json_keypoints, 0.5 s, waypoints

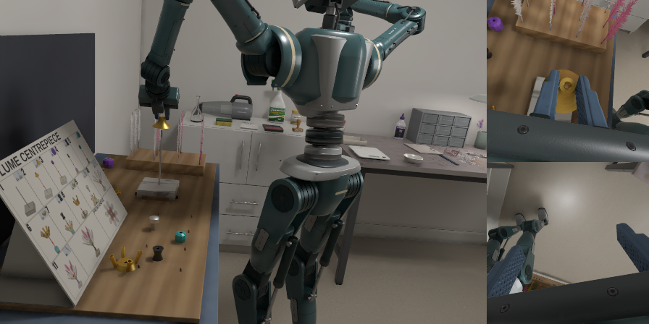R 313 -475 503, 0 0 -100, 0 -100 0, 110. L 315 384 275, 54 -47 -70, -64 -77 2, 21. Base. Camera -784 1070 548, 69 -66 -30, -66 -74 11
{"right": {"points": [312.9, -474.8, 622.5, 313.1, -409.8, 502.5, 312.9, -539.8, 502.5]}, "left": {"points": [250.4, 439.7, 359.3, 301.6, 368.0, 275.2, 327.7, 399.5, 274.3]}, "base": [0.0, 0.0, 0.000]}

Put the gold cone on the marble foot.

{"right": {"points": [313.3, -474.8, 622.3, 313.6, -409.7, 502.4, 313.3, -539.7, 502.3]}, "left": {"points": [256.7, 432.5, 351.9, 309.1, 363.2, 267.1, 333.2, 391.6, 267.0]}}
